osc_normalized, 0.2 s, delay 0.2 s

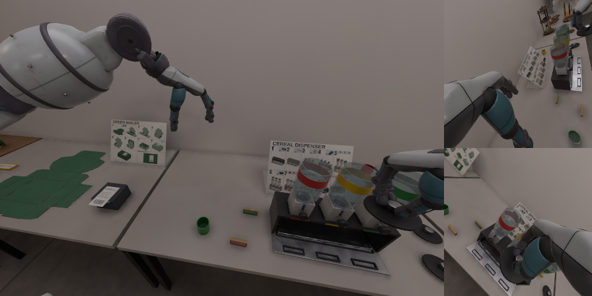R 536 -239 399, -3 -11 -99, 89 45 -7, 13, tips 22 41 153, 30 73 154, 5 76 155. L 581 305 484, 0 1 -100, -84 54 1, 110, tips 21 7 153, 30 -123 155, 6 -123 155. Base. Camera 195 35 686, 76 33 -56, 39 -92 0

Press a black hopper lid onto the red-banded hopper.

[0.181, 0.219, 0.091, 0.056, 0.007, 0.118, 1.00, 0.000, 0.000, 0.000, 0.000, 0.000, 0.000, 0.000, 0.000, 0.000, 0.000, 0.000, 0.000, 0.000, 0.000, 0.000, -0.84, 0.000, 0.000, 0.000, 0.000, 0.000, 0.000, 0.000, 0.000, 0.000, 0.000, 0.000, 0.000]
